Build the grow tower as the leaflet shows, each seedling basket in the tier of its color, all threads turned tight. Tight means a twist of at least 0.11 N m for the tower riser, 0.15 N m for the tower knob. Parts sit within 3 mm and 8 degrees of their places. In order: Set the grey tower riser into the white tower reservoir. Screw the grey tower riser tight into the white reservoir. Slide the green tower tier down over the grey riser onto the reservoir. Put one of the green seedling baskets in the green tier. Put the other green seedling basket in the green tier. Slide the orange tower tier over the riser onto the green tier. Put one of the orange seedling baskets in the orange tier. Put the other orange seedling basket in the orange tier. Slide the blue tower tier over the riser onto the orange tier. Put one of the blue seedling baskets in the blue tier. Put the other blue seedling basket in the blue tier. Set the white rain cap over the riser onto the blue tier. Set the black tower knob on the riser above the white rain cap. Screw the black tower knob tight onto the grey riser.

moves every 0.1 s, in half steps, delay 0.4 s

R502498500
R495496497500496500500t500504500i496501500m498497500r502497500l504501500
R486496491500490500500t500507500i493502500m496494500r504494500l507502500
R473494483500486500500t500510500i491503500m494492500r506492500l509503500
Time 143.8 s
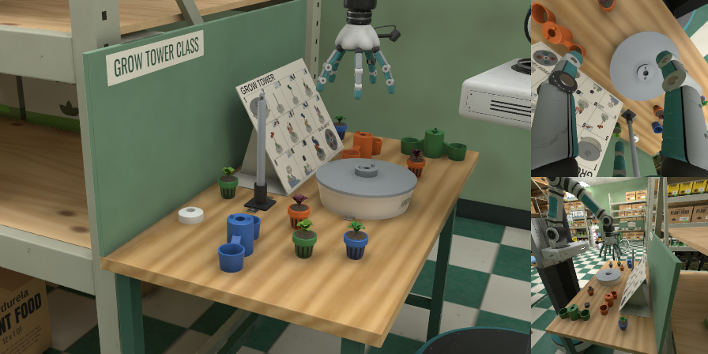C522 R553596646500600500439500421158t500410647i585472647m553573647r447573647l415472647e625466618

R462490479500480500500t500510500i491503500m494492500r506492500l509503500
R451488474500474502500t500508500i490503500m494492500r506492500l510503500
R443486470500470502500t500506500i490503500m494492500r506492500l510503500
R438486467500468500500t500505500i490504500m494491500r506491500l510504500
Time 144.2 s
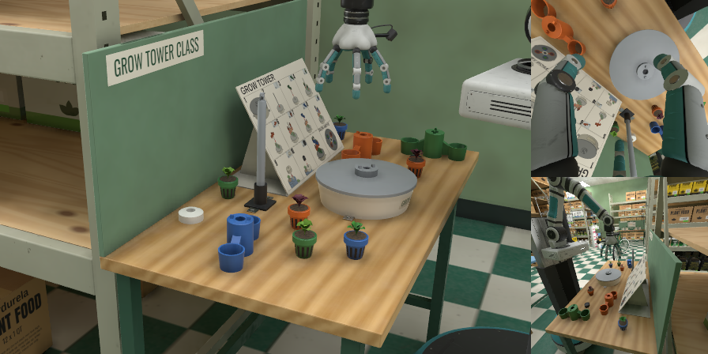C522 R551595645501600500443501418152t500416647i580474647m549568647r451568647l420474647e624466618

R434486466500466500500t500506500i490504500m494491500r506491500l510504500
R432486466500466502500t500507500i490504500m494491500r506491500l510504500
R431484463500466502500t500507500i490503500m493491500r507491500l510503500
R432484464500466500500t500508500i489503500m493491500r507491500l511503500
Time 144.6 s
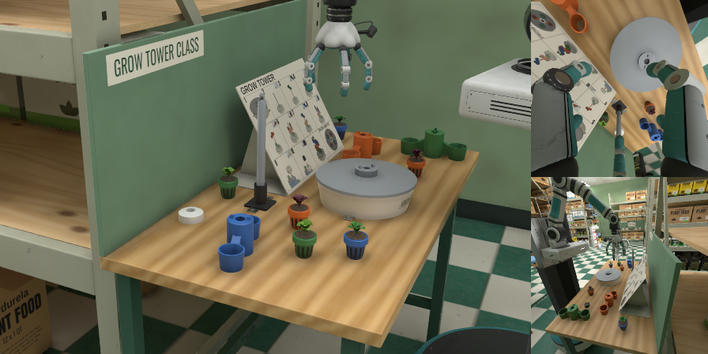C522 R539593639500600501460501408128t500426647i568478647m542558647r458558647l432478647e619468617

R432484464500466500500t500508500i489503500m493491500r507491500l511503500
R434486466498466501500t500509500i489504500m493491500r507491500l511504500
R438486467498466501500t500508500i495502500m497496500r503496500l505502500
R443486470500470502500t500509500i495502500m497496500r503496500l505502500
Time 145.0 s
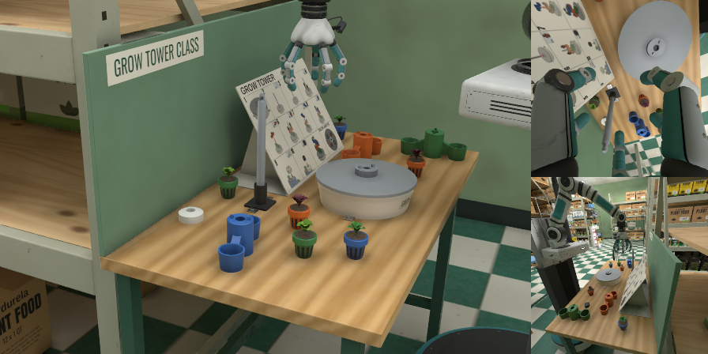C522 R526590632500600501482501402108t500434647i557482647m535548647r465548647l443482647e610472615

R449488472500474502500t500510500i496501500m498497500r502497500l504501500
R456490477500478502500t500501499i497501499m498498499r502498499l503501499
R463490481500482502500t500508498i487504496m492488496r508488496l513504496
R473492485500486500500t500503500i499500500m500499500r500499500l501500500
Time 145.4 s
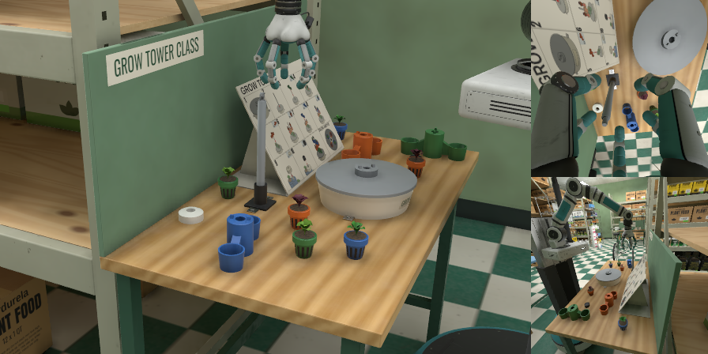C522 R509587624501600500510500401084t500445647i545485647m528539647r472539647l455485647e601478613

R484494490500490500500t500504501
R491494494500494502500t500501501
R495494497500496502500
R497496497m500501500r500501500
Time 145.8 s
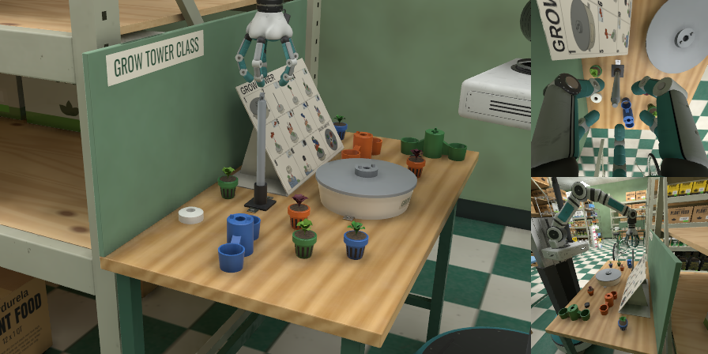C522 R499586619500600500526500403066t500454646i537488645m523531645r477532645l463488645e594483612

R499498498500498500500
hold
R502498500
hold
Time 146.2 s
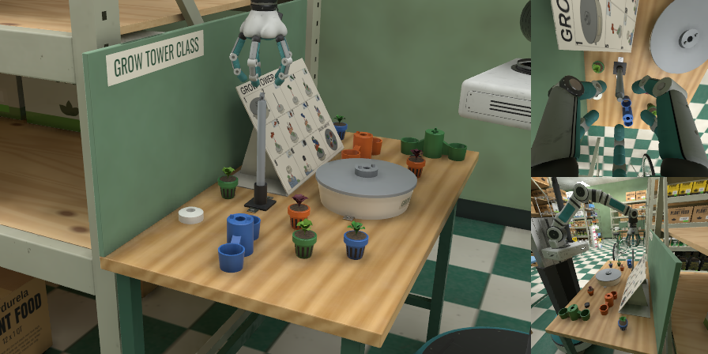C522 R497585618500600500530500405071t500456647i541487647m526535647r474535647l459487647e592485611

hold
hold
hold
R504496501
R506494501
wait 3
R505514497t500503500i498501500m499498500r501498500l502501500
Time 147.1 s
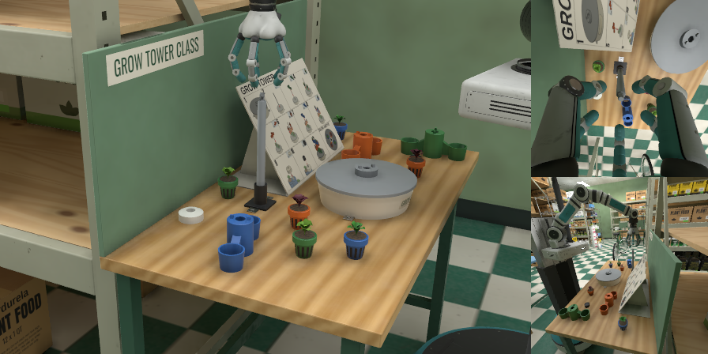C522 R496585618500600500531500405072t500456647i541487647m526535647r474535647l459487647e592485611

R506530493t500506500i494502500m497495500r503495500l506502500
R505544495t500509500i491503500m495493500r505493500l509503500
R502552499t500510500i490503500m493491500r506491500l510503500
R504558501t500511500i489504500m493491500r507491500l511504500
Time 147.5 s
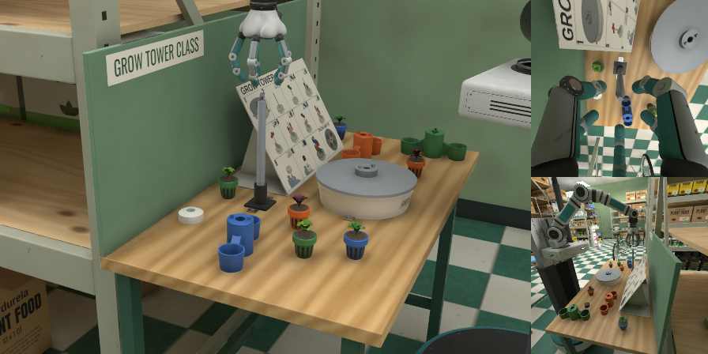C522 R497585618500600500531500405071t500456647i541487647m526535647r474535647l459487647e592485611

R504558499t500504498i494502498m497496498r503495498l506502498
R504550499t500513495i483506493m490486493r510486493l517506493
R504542501t500503500i498501500m499498500r501498500l502501500
R502530500t500501500i497501500m498498500r502498500l503501500
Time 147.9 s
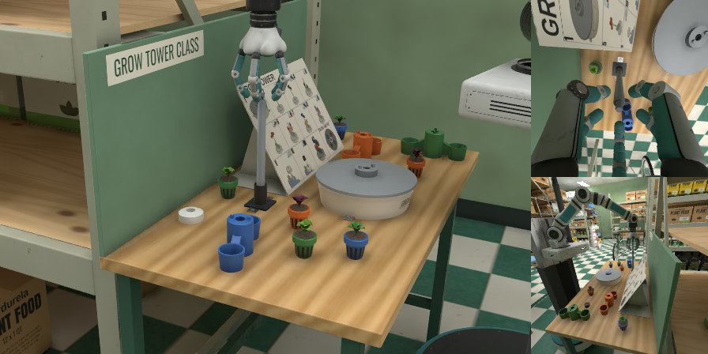C522 R497596617500600500531500405052t500467647i532490647m520528647r480528647l468490647e590488611

R502518500t500509496i487504494m492489494r508489494l513504494
R502506500t500498501i502499501m501502501r499502501l498499501
R504502501t500504499i495502498m497495498r503496498l505501498
Rt500494504i511496505m506507505r495508505l489496505
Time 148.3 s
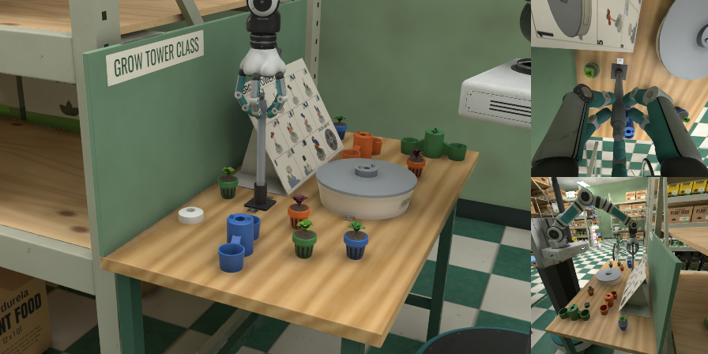C522 R497606617501600500531500405032t500476645i522493644m514519644r486519644l478493644e586492611

Rt500496502i507497503m504505503l493498503
hold
Ri502499501
hold
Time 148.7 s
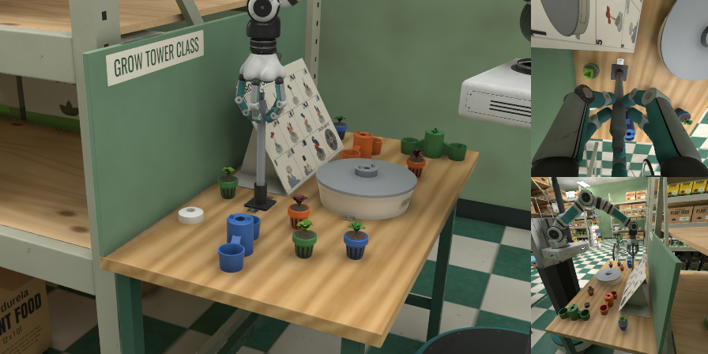C522 R497608617500600500531500405025t500478644i518494643m512516643r488516643l482494643e585493611

hold
hold
Rt500502500i498501500m499499500r501498500l501500500
Rt500505500i495502500m497497500r503496500l504501500
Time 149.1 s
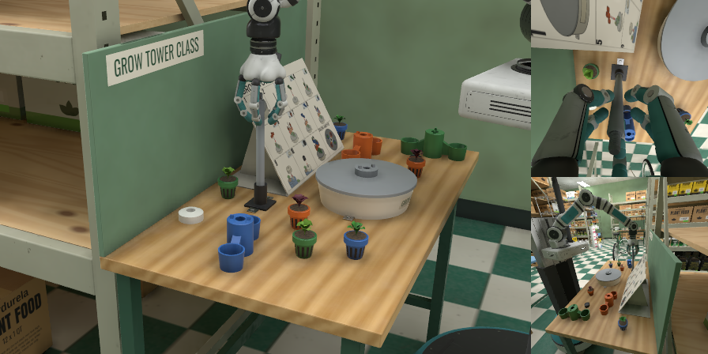C522 R497608617500600500531500405036t500473646i525492646m516521646r485521647l475492646e585493611

Ri495502500r503496500
Rt500505500i495502500m497496500r503495500l505501500
Rt500505500i494502500m497496500r503495500l505501500
Rt500505500i494502500r503495500l505502500
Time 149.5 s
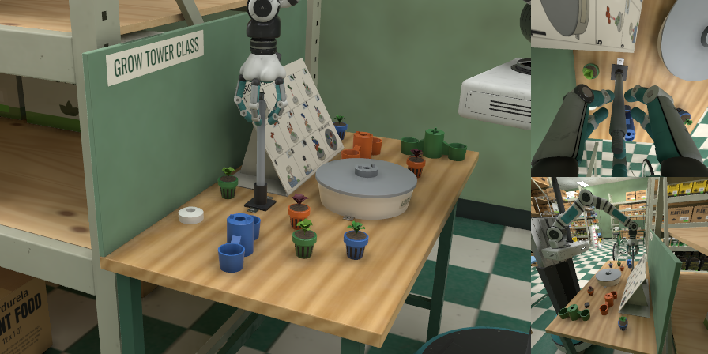C522 R497608617500600500531500405035t500474647i524492647m515521646r485521647l475492646e585493611

Rt500505500i494502500m497496500r503495500l505502500
Rt500505500i494502499m497496500r504495499l505502500
Rt500500499i498501499m497496500r501499499l505502500
Rt500499500i499500499m497496500l500500499
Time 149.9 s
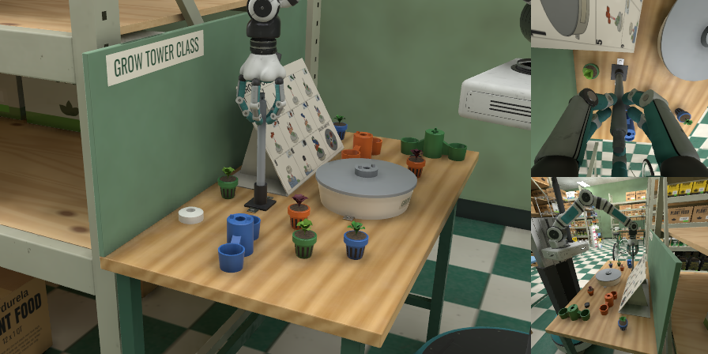C522 R497608617500600500531500405023t500481647i518494647m512516647r489515647l481493647e585493611

Rt500505497i492502496m497496497r505493496l506502496
Rt500512495i484505492m493490493r509487492l514504492
Rt500517491i478507486m489485487r513481487l522507487
Ri478507485m488484487r514481486l522507486
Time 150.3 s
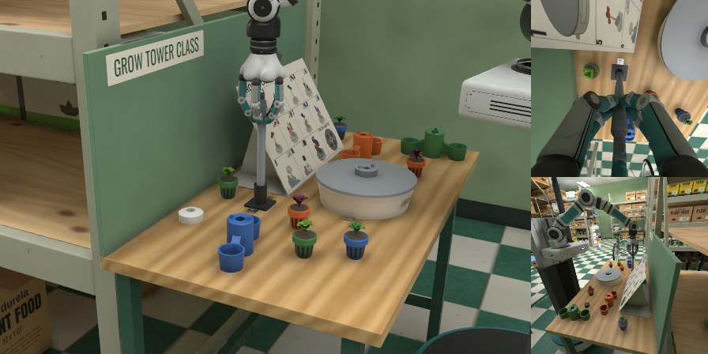C522 R497608617500600500531500405017t500484647i515495648m510514647r490514648l484495648e585493611

R502494500
R502474500r513481486
R504452501i479507486
R504430501
R506422499
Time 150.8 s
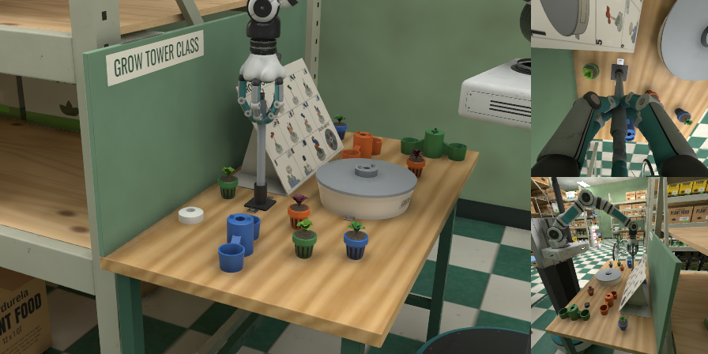C522 R497608617500600500531500405014t500485646i513496647m508512646r491513647l485495647e585493611

R518432502500492500500i480506487r511479485l520512486
R538448505500484500500
R570452510500472500500i480505487l519513486
R597452515500462500500
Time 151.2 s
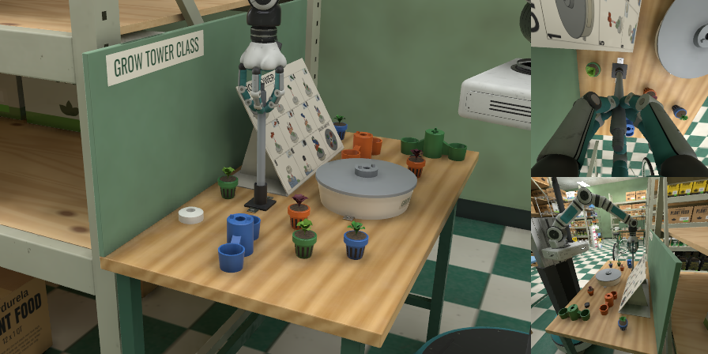C522 R497602617500600500531500405013t500485646i513496646m508511646r492514647l486493647e588489611

R615462517500456500500
R621476518500454498500r510478485l519514486
R623486518500454498500
R625492519500454498500
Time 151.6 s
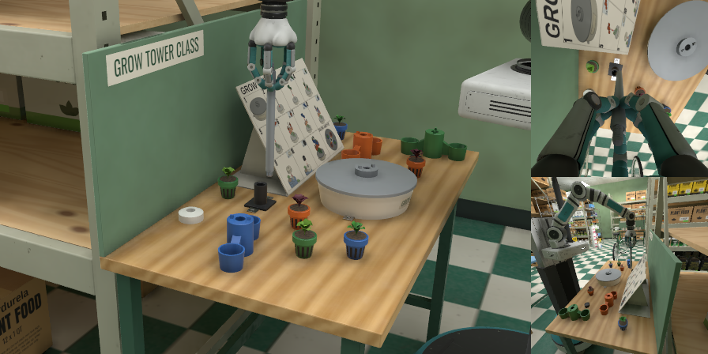C522 R505588618500600500542501409013t500486646i512496646m508511645r492514647l485493647e598480611

R623496518500454498500i480505488m489485489r510477485l519515486
R615500517500456500500
R595504514500464500500
R573504511500474498500i481504488r509476485l519516486
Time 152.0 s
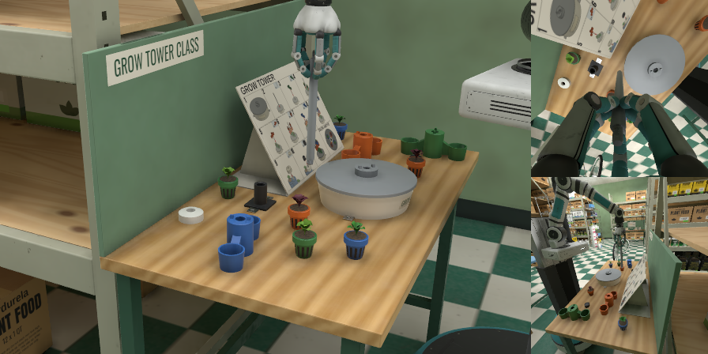C522 R527582621499600500566501425013t500486646i512496646m508511645r492514647l485493647e618468611

R550504507500482498500
R532504505500488498500
R518502504l519517485
R510500502500498498500
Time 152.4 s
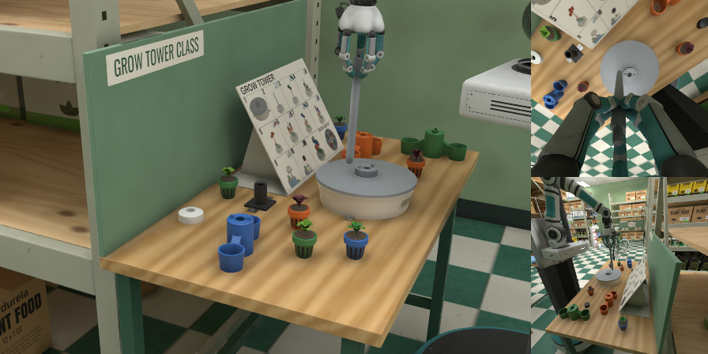C522 R554582625499600500588501453013t500486646i512496646m508511646r492514647l485493647e638462610

hold
hold
Ri482504489r508475484l519518485
hold
